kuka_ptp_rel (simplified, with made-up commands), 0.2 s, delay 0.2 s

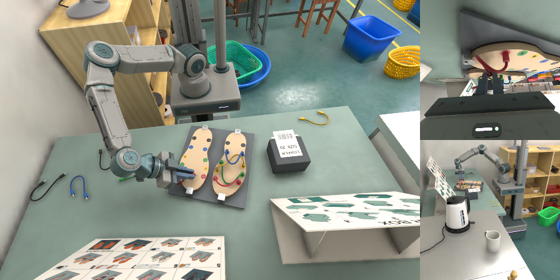R joints -121 -61 -116 92 -7 64 81, 569 -29 869, -8 72 -69, -99 -12 -1, 10. Torso joints 421. Camera 884 65 1516, -57 -2 -82, 8 99 -8

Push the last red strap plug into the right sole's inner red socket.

PTP_REL {A1 -5.07, A2 5.74, A3 -2.53, A4 1.91, A5 -6.67, A6 -1.11, A7 2.36}
GRIP(0.5)
